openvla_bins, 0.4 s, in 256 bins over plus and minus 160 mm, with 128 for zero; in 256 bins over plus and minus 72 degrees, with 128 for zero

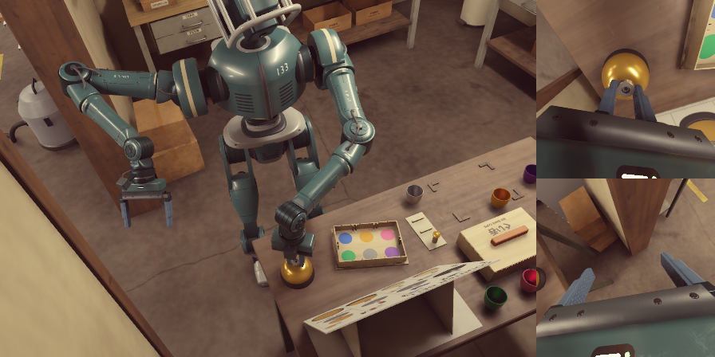R -334 123 1214, 6 97 22, -99 3 11, 110. L 78 232 1228, 11 66 74, 95 14 -27, 27. Base. Camera 1145, -11 -67 -74

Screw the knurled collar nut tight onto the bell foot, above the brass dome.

128 128 128 128 128 128 255 128 128 128 129 132 131 39 128 128 128
